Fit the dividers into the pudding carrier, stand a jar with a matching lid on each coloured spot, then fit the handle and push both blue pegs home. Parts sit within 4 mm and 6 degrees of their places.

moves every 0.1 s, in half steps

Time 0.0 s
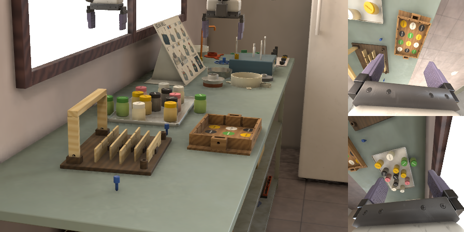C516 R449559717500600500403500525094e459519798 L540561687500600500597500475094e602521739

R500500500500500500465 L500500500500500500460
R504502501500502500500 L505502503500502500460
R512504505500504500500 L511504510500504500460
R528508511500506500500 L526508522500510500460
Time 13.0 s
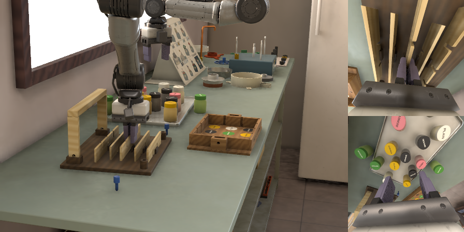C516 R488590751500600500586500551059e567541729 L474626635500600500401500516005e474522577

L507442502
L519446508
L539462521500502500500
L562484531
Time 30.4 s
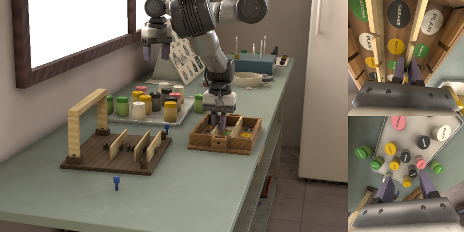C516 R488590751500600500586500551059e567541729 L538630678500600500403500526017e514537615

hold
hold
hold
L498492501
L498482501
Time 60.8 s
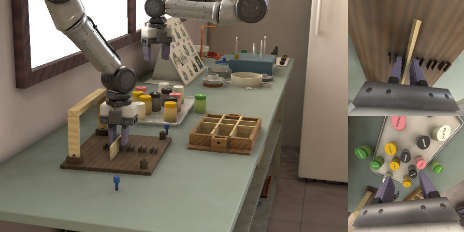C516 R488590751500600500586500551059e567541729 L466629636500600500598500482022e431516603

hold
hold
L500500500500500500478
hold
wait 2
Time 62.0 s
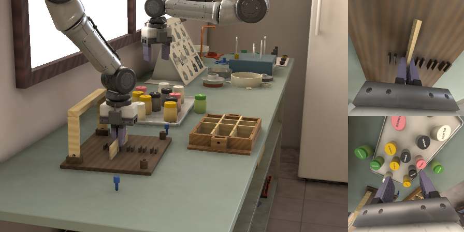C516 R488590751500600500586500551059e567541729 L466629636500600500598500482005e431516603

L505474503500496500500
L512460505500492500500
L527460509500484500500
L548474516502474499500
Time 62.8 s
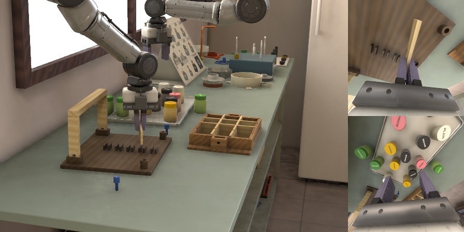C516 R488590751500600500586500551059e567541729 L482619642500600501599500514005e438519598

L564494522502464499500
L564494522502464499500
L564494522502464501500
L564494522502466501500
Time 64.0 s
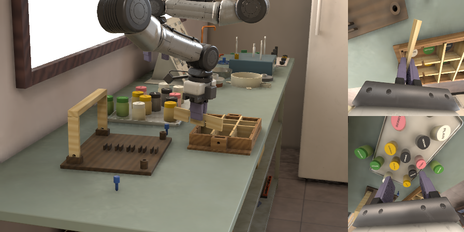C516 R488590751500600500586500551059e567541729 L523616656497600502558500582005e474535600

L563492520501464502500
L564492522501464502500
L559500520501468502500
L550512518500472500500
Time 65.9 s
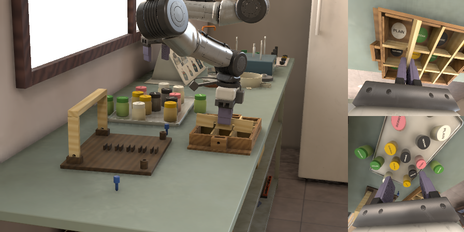C516 R488590751500600500586500551059e567541729 L541621663495600501526500597005e495538607

L504510499
L502510499
L500512500499500496500
L498510501498500492500
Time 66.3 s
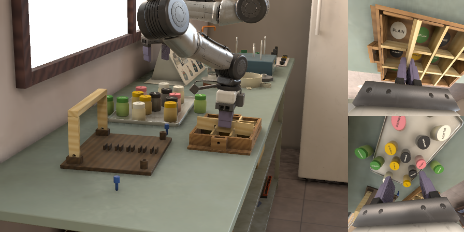C516 R488590751500600500586500551059e567541729 L542623662496600501526500597005e496538608

L496510501498500492500
L498510501498500494500
L500512500
L500510500
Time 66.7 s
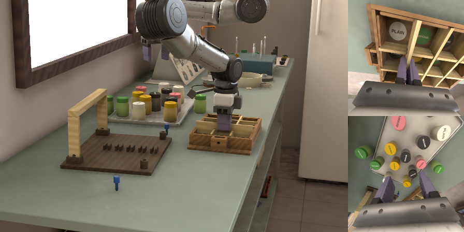C516 R488590751500600500586500551059e567541729 L541626663500600500526500597005e495539609

L500510500
L500512500
L500512500
L500512500
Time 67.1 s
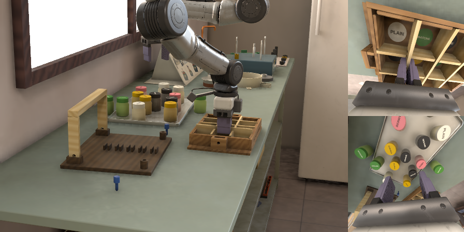C516 R488590751500600500586500551059e567541729 L542628663500600500526500597005e495539610

L500510500
L500510500
L500512500
hold
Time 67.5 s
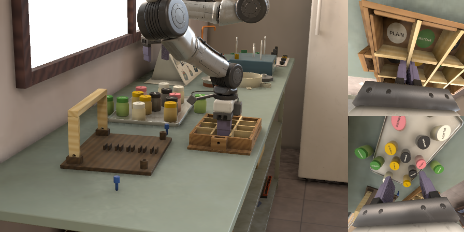C516 R488590750500600500586500551059e567541729 L542630663500600500526500597005e496539611

L500500500
hold
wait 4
L500500500500500500517
hold
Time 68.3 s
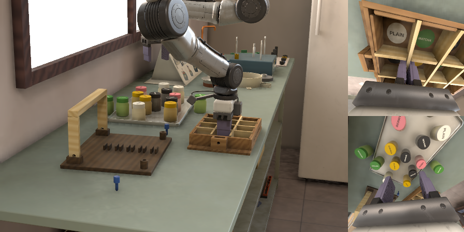C516 R488590751500600500586500551059e567541729 L541630663500600500526500597005e496539611

hold
hold
hold
hold
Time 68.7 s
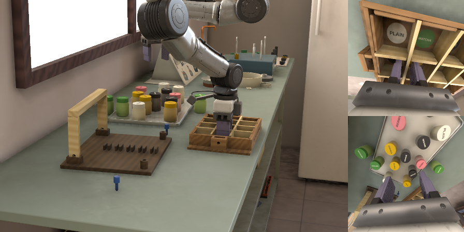C516 R488590751500600500586500551059e567541729 L541630663500600500526500597022e496539611

hold
R495504495 L500492500
R485510491 L500480500500500500533
R470522481 L493464498500496500500
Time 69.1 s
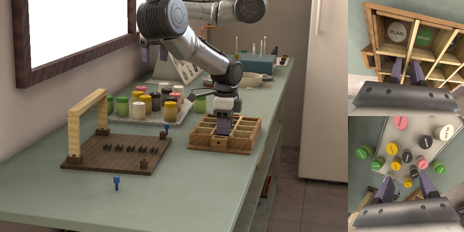C516 R487591750500600501586500551059e566541728 L542628663500600500526500597022e495539610

R455534472 L482450494500492500500
R440546462 L460452490500480500500
R430554454500502500500 L438462485500470500500
R425558452 L425470483500464500500
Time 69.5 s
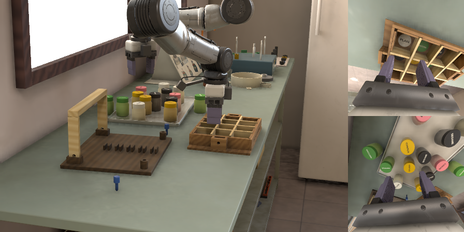C516 R473602741500600500586499550059e554542725 L532617660500600500509500600055e490536601

R425558452 L421474482500462500500
R438554461 L421476484500462500500
R453548471 L421474484500462500500
R475538484 L423474483499462502500
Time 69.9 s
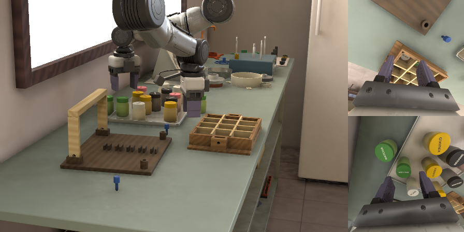C516 R461613733500600501586499550059e539541723 L515612656501600500481500598055e482531591

R492528494 L425474483499462502500
R500516500 L426474485500462500500
L423474483500462500500
L421476482500462500500
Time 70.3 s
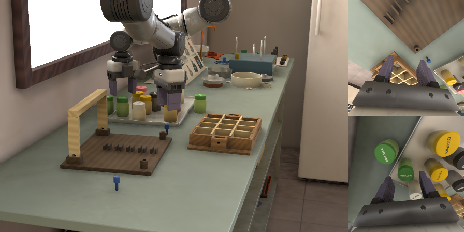C516 R460616732500600500587500550059e536541723 L498606652500600500454500589055e476526583

R502500499 L423476481500462500500
L423474483500462500500
L423474483500462500500
L423474483501464502500
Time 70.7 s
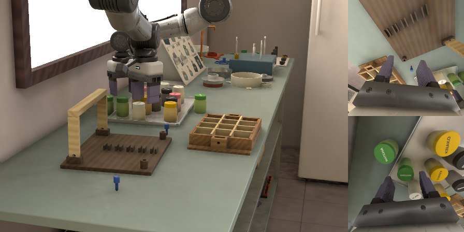C516 R460616732500600500587500550059e536541723 L483601649500600500433500574055e469520576

L423474483501464502500
L423474483500462500500
L421474484500462500500
L421474482500462500500
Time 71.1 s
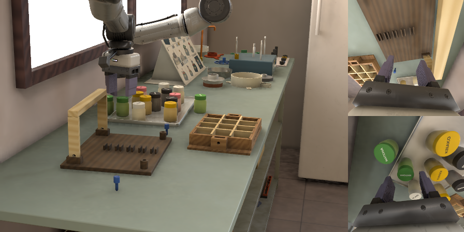C516 R460616732500600500587500550059e536541723 L467595645500600500415500553055e463513572

L423474481500462500500
L425474483500464500500
L428476486500466500500
L441494489500472500500
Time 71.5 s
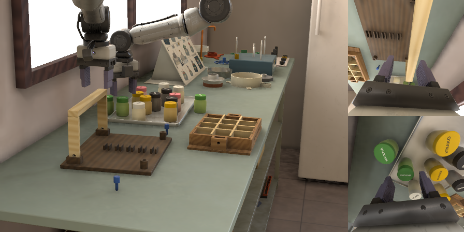C516 R460616732500600500587500550059e536541723 L449590641500600500403500525055e457507568

L458514490500478500500
L478526494
L491526498
L500516500501500502500
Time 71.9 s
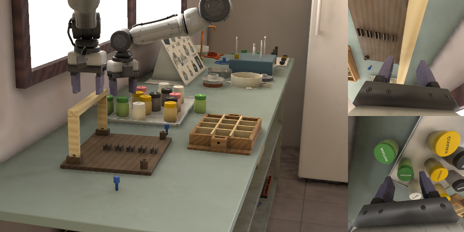C516 R460616732500600500587500550059e536541723 L444594640500600500402500518055e457508569

hold
hold
hold
R500506500
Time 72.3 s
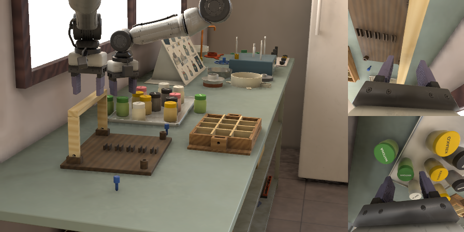C516 R460616732500600500587500550059e536541723 L445595640500600500402500518055e457508569

R500514500
R500524500
R500530500
R499526498
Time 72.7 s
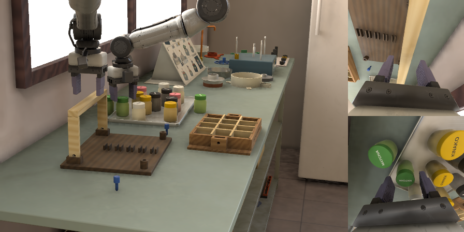C516 R461622732500600500587500550059e534541724 L445595640500600500402500518055e457508569

R498516499
hold
R502502501
R502500499500500500475
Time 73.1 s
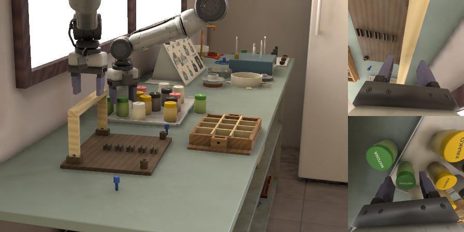C516 R461623732500600500587500550059e533541724 L445595640500600500402500518055e457508569

hold
hold
hold
hold
